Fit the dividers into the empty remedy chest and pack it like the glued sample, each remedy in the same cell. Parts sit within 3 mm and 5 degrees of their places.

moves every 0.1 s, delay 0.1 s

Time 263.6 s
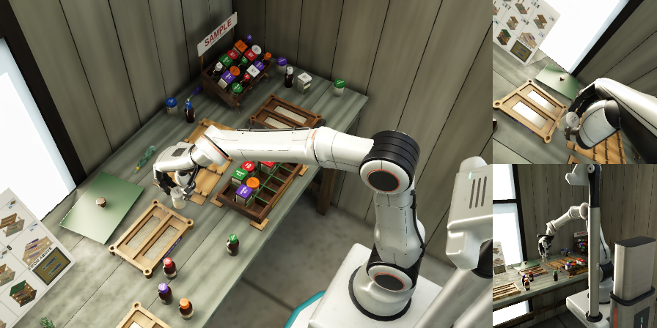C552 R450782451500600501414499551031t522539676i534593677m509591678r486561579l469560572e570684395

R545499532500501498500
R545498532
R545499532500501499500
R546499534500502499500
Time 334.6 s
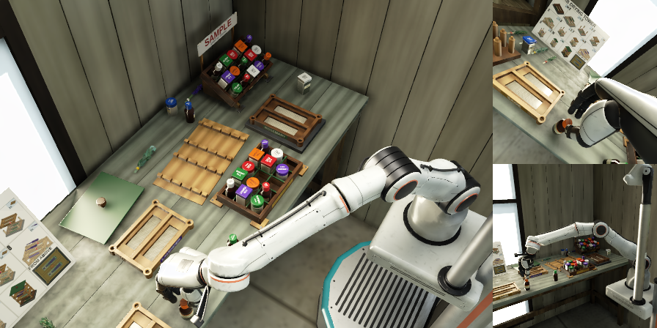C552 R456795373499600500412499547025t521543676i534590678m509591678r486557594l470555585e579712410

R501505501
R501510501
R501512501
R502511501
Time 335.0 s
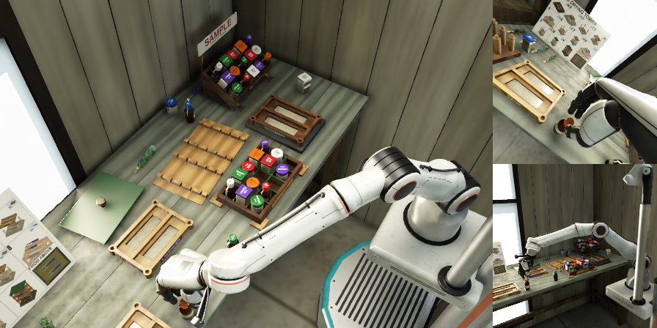C552 R456798374499600500412499547025t521543676i534590678m509591678r486557594l470555585e578713410

R502507501
R501503501
hold
R501499500
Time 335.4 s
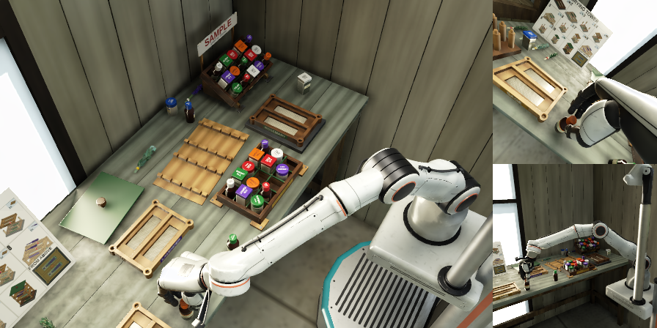C552 R456801374499600500412499547025t521543676i534590678m509591678r486557594l470555585e578713410

Rt500502500i500499500m500498500
Rt500504500i500496500m500496500
Rm500496500
Rt500504500i500496500m500496500
Rt500503500i500496500m500496500
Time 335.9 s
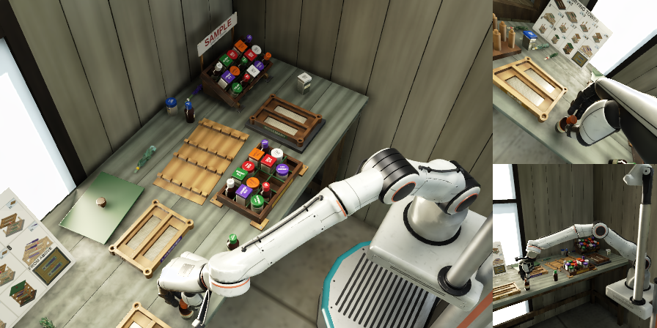C552 R456801374499600500412499547019t521546676i534587678m509587678r486557594l470555585e578713410

Rt500499500i500496500m500496500
Ri500501500m500495500
Rm500495500
Rt500504500i499499500m500500499
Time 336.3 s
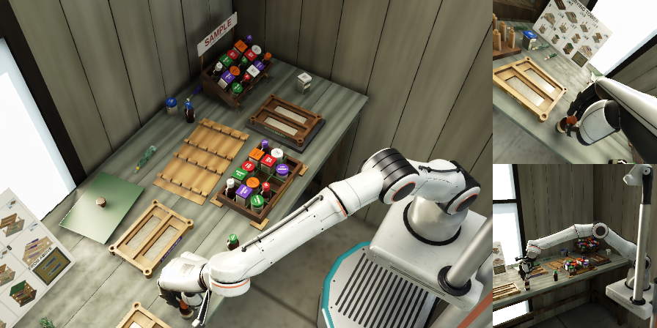C552 R456801374499600500412499547016t521545677i534584678m509583678r486557594l470555585e578713410

Rt501510498i499495499m500498498r500500497l500501497
Rt501516496i499492498m500496497r500500496l501500496
Rt501513496m500494498r500500496l501501496
R501498501i499493498r500500496l501501496
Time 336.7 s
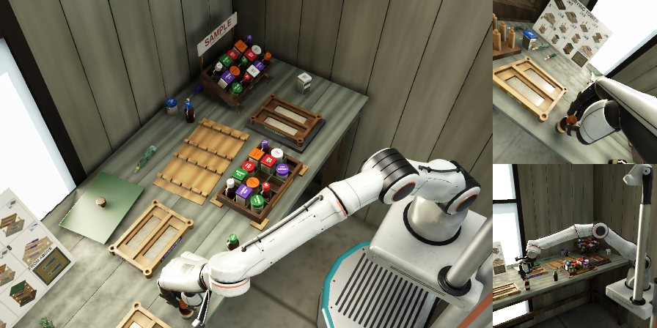C552 R456801374499600500412499547014t522548677i534584678m509583678r486557591l470556582e578713410

R501494501t501511497r500500496l501501496
R501488501r500501496
R501479500r500501496l500501497
R502474500r500501496l500501497
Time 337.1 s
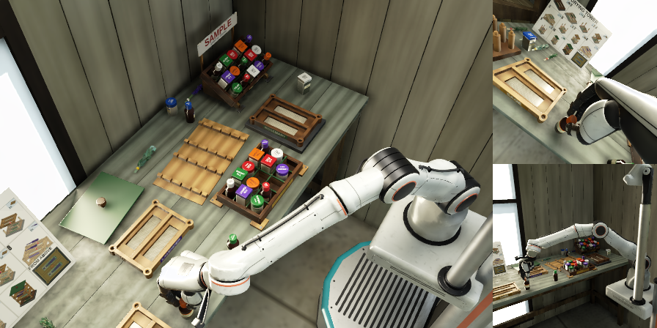C552 R456799374499600500412499547013t521548676i534583678m509582678r486557586l471557578e578713410

R502477500t501513496m500493497r499501496l500501497
R501484500t501515496i498492498m500492497r499501497l500501497
R501493500t501517495i498491497m499492496
Rr500502498l500501498
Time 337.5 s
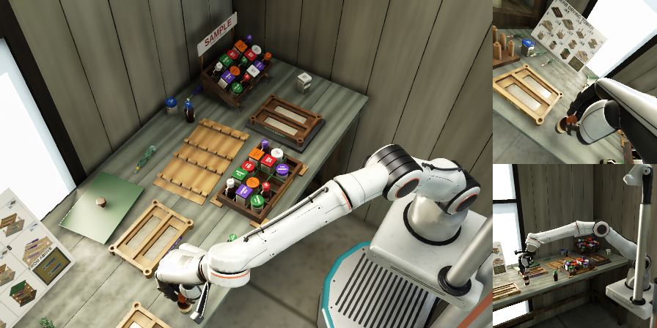C552 R456790374499600500412499547013t521548676i534583678m509582678r486558581l470558574e579711411

R501499501l500501499
Rr500502499
hold
hold
R501492500
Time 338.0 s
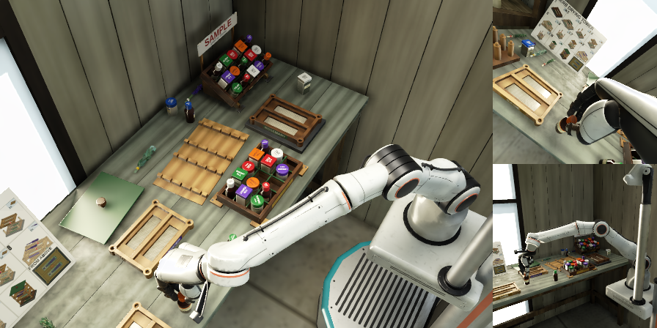C552 R456790374499600500412499547012t521548676i534583678m508582677r486561580l469560572e579711411

R502484501
R503471503
R506463508
R513463520500502500500
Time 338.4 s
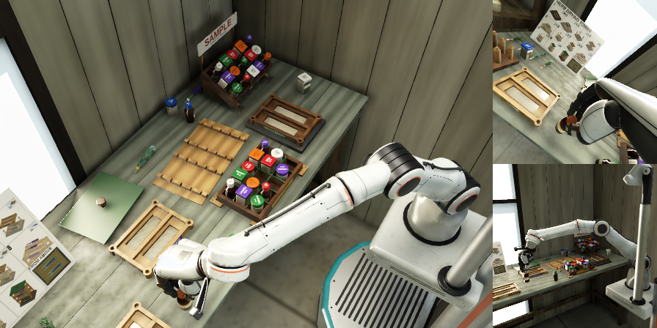C552 R456784374499600500412499547012t521548676i534583678m508582677r486561580l469560572e580710411

R521470531500503500500
R526483540500504500500
R529493544500504500500
R530498546500504499500
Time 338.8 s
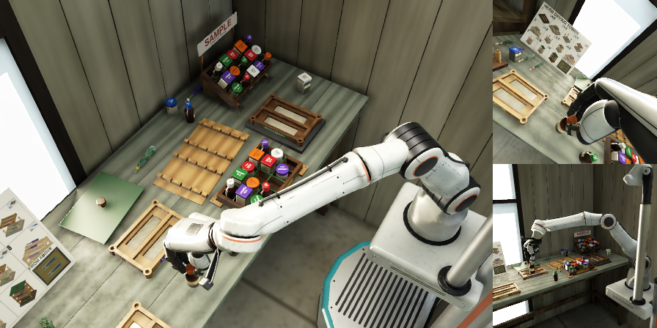C552 R464771386498600500414499550012t521548676i534583678m508582677r486561580l469560572e590699419

R530498547501504499500
R530499546501504499500
R529499545501504499500
R529499546501504500500
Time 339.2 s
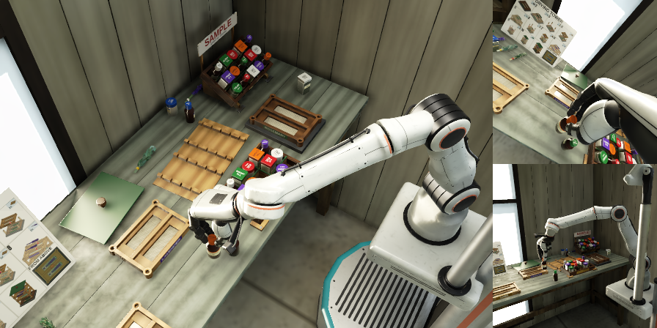C552 R476771407498600500417499555012t521548676i534583678m508582677r486561580l469560572e604689429

R530499547501504500500
R530499546501504499500
R530499546501504499500
R529499546501504499500
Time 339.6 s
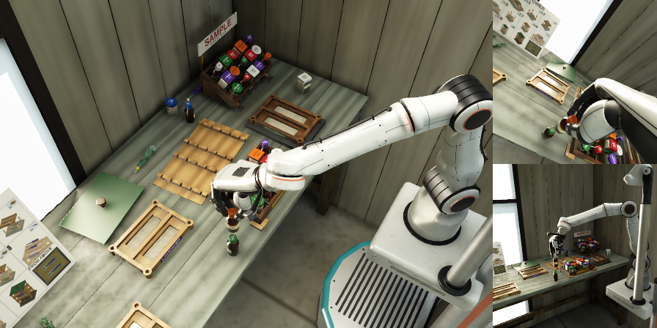C552 R489771427498600500420498560012t521548676i534583678m508582677r486561580l469560572e618683437

R529498545501504499500
R529499546501505500500
R530499546501505500500
R529499545501504499500
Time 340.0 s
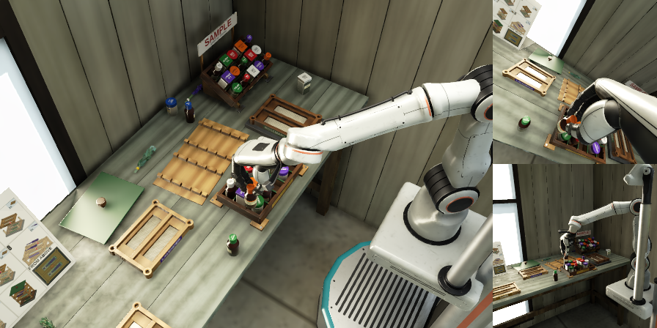C552 R502771447497600500424498565012t521548676i534583678m508582677r486561580l469560572e632681441

R529498546501504499500
R529499545501504500500
R529499545501504500500
R529499546501504500500
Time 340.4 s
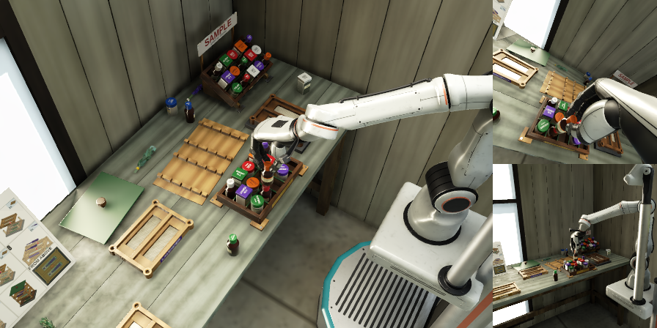C552 R514771467497600500428498569012t521548676i534583678m508582677r486561580l469560572e644681442

R528499545501504500500
R527503543501504499500
R525508539501504499500
R519517529502503500500
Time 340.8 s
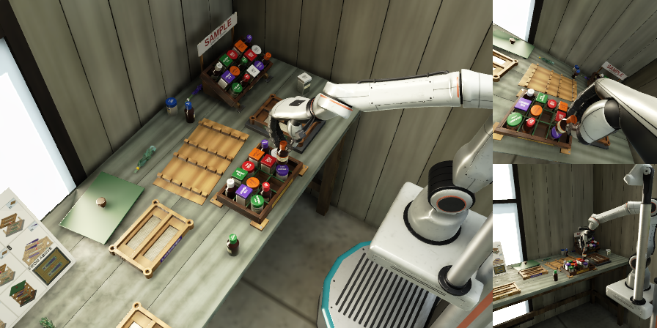C552 R527772487497600500431498573012t521548676i534583678m508582677r486561580l469560572e651682438

R513524520502502500500
R506526511t503516495i498491497m500494498
R503525505
R501520501
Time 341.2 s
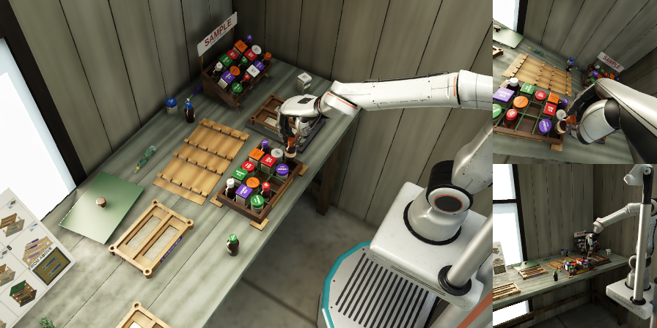C552 R533781497497600501434498575011t521549676i534583678m508580677r486561580l469560572e650682437

R501514500
R501507500
hold
R500499500i498489496m500496498
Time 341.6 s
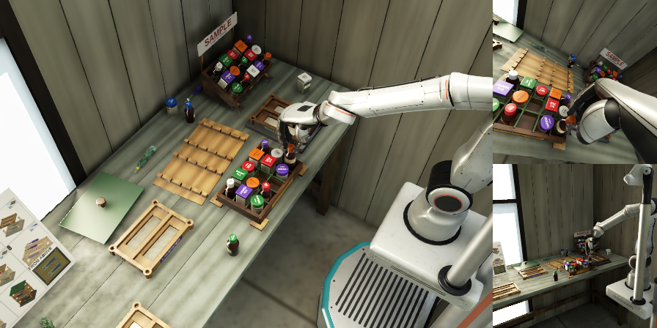C552 R533788497498600501434497575011t521549676i534584678m508580677r486561580l469560572e647681438

hold
hold
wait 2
R500499501
hold
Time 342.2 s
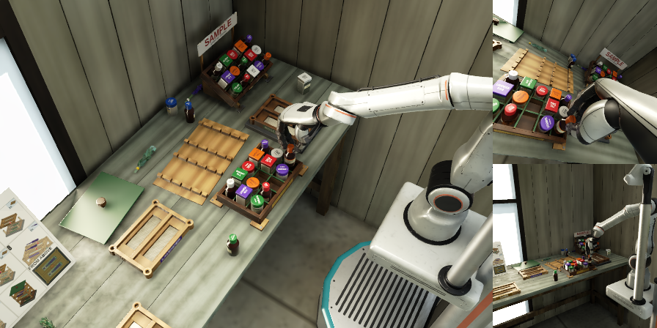C552 R533788497498600502434497575011t521549676i534583678m508580677r486561580l469560572e647681438

R500500500
hold
hold
R501502500
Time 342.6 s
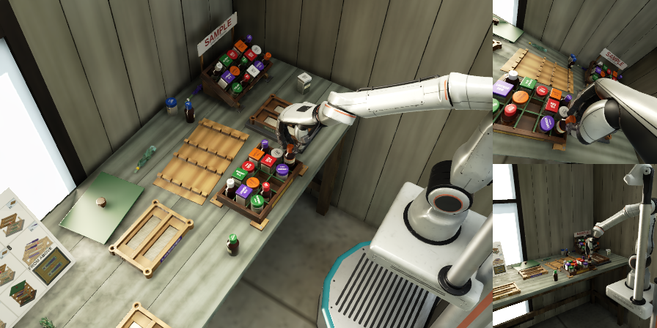C552 R533788497498600502434497575011t521549676i534583678m508580677r486561580l469560572e647681439

R501507500
R501513500
R501518500
R501517500
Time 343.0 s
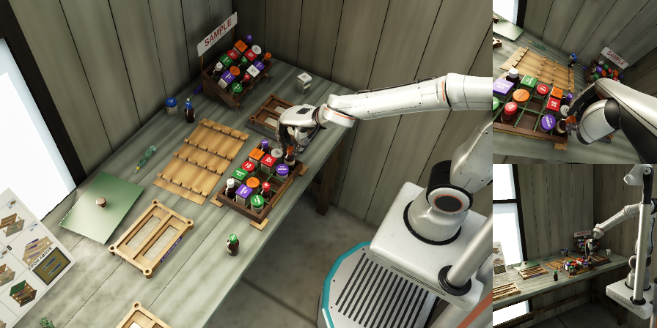C552 R533792497498600501434497575011t521549676i534583678m508580677r486561580l469560572e645681439

R501514500t502516495i497489496m501497499
R501509500
R501506500
hold
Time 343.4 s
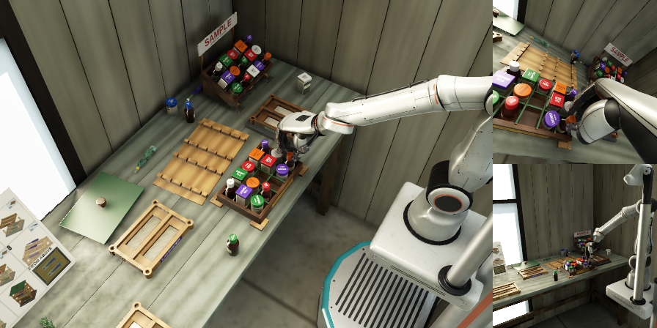C552 R533798497498600501434497575011t521549676i534583678m509580677r486561580l469560572e642681441

Rt502512496i498491497m500497499
R500502501t500504499i499497499m500499500
Rt500499500i500501500m500501500
Rt500499500i500502500m500502500
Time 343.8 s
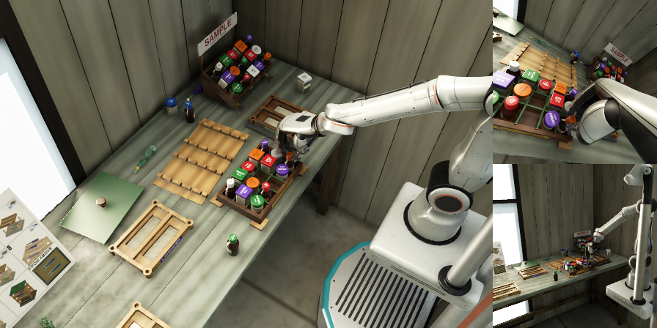C552 R532798497497600502434497575012t521548676i534584678m509580677r486561580l469560572e641681441

Rt500499500i500502500m500503500
Rt500498500i500502500m500503500
R501500500i500502500m500503500
hold
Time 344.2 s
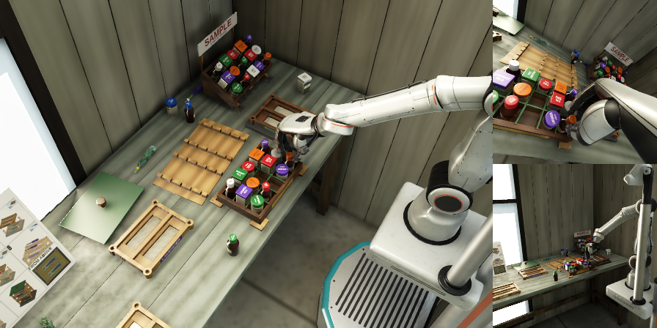C552 R533799497498600502434497575018t521545677i534586678m509583677r486561580l469560572e641681441

hold
Rt500501500m500502501r500499502l501498503
Rr500499505l500498503
Rm500502501r500498505l501497508
hold
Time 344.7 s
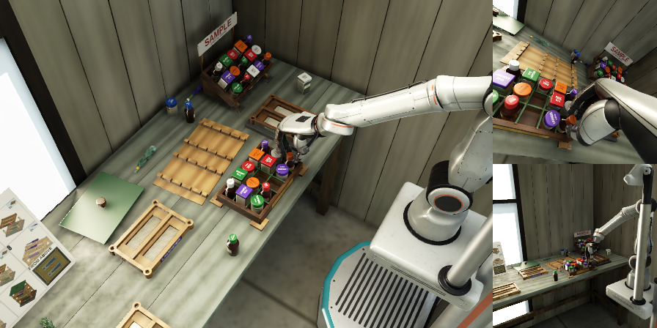C552 R533799497498600502434497575020t521545677i534588678m509586678r486560582l469558575e641681441

R501499500r500499503l501499505
R501493500r500500503
R501486501t500498500i500502500m500503500r500500503
R501477504t500492500i500508500m500508500r500500503l500500502
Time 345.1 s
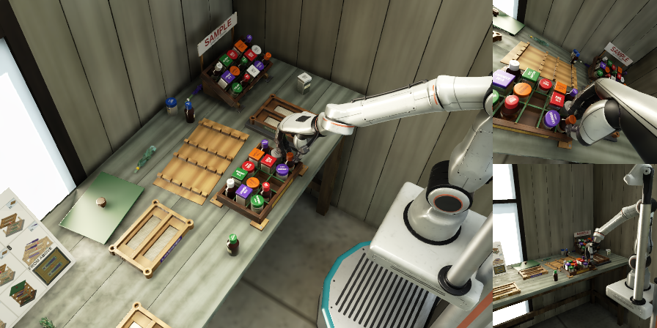C552 R533798497498600502434497575020t521545677i534588678m509587678r486558587l470556581e642681441

R502472510t500487500i500513500m500513500r500500503
R505479524r500500503l500500502
R508489538r500500503
R510497547500501499500l501499501
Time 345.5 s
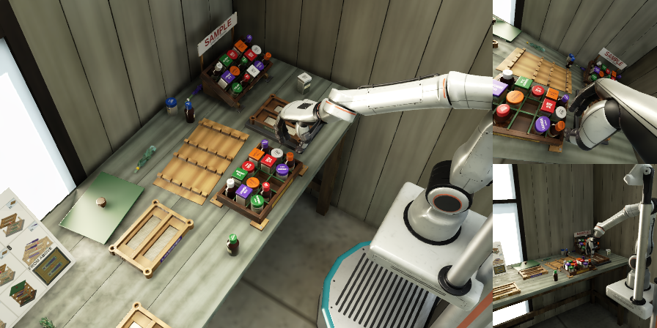C552 R534788502497600502434497575044t521534677i534599678m509599678r486558591l469556583e645681439

R511499552r500499502
R512500553500501500500
R512499554
R512499555501502500500
